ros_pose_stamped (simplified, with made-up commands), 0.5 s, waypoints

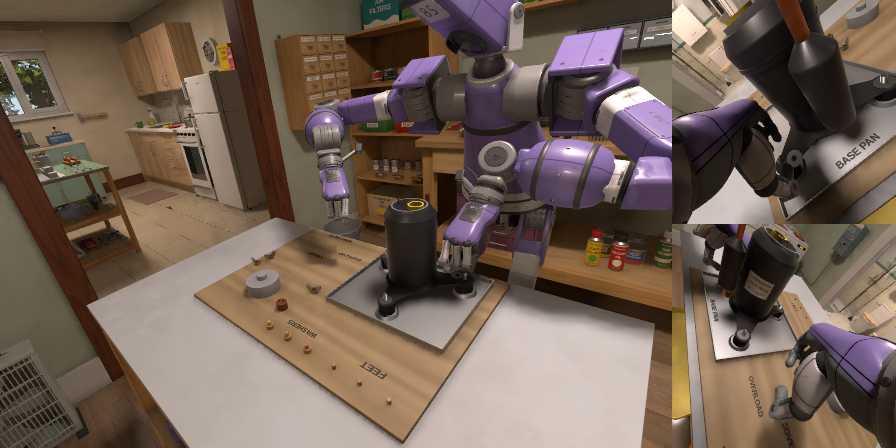R 415 -224 111, 0 0 -100, 71 71 0, 18, tips 17 23 107, 17 70 108, 7 44 74, -10 40 66. L 406 75 63, 1 0 -100, -99 14 -1, 22, tips 16 -21 107, 17 -72 108, 6 -43 74, -10 -40 66. Base. Camera 986 324 454, -64 -65 -40, -67 73 -13
right_pose: {position: {x: 0.4154, y: -0.2242, z: 0.1112}, orientation: {x: -0.383, y: -0.924, z: 0.001, w: 0.002}}
right_gripper: {position: 0.0184}
right_thumb: {thumb_x: 0.0171, thumb_y: 0.0235, thumb_z: 0.1065}
right_index: {index_x: 0.0171, index_y: 0.0699, index_z: 0.1081}
right_middle: {middle_x: 0.0066, middle_y: 0.0439, middle_z: 0.0743}
right_ring: {ring_x: -0.0101, ring_y: 0.0400, ring_z: 0.0658}
left_pose: {position: {x: 0.4064, y: 0.0753, z: 0.0632}, orientation: {x: -0.654, y: 0.756, z: -0.004, w: 0.003}}
left_gripper: {position: 0.0217}
left_thumb: {thumb_x: 0.0164, thumb_y: -0.0211, thumb_z: 0.1068}
left_index: {index_x: 0.0166, index_y: -0.0724, index_z: 0.1076}
left_middle: {middle_x: 0.0061, middle_y: -0.0433, middle_z: 0.0744}
left_ring: {ring_x: -0.0098, ring_y: -0.0404, ring_z: 0.0662}
base: {forward: 0.0000, left: 0.0000, turn_left: 0.000}

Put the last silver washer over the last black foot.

right_pose: {position: {x: 0.4154, y: -0.2242, z: 0.1110}, orientation: {x: -0.383, y: -0.924, z: 0.001, w: 0.002}}
right_gripper: {position: 0.0187}
right_thumb: {thumb_x: 0.0171, thumb_y: 0.0236, thumb_z: 0.1065}
right_index: {index_x: 0.0171, index_y: 0.0700, index_z: 0.1081}
right_middle: {middle_x: 0.0066, middle_y: 0.0439, middle_z: 0.0737}
right_ring: {ring_x: -0.0101, ring_y: 0.0399, ring_z: 0.0654}
left_pose: {position: {x: 0.4060, y: 0.0719, z: 0.0349}, orientation: {x: -0.654, y: 0.756, z: -0.010, w: 0.010}}
left_gripper: {position: 0.0214}
left_thumb: {thumb_x: 0.0164, thumb_y: -0.0221, thumb_z: 0.1058}
left_index: {index_x: 0.0166, index_y: -0.0713, index_z: 0.1074}
left_middle: {middle_x: 0.0061, middle_y: -0.0433, middle_z: 0.0747}
left_ring: {ring_x: -0.0098, ring_y: -0.0404, ring_z: 0.0656}
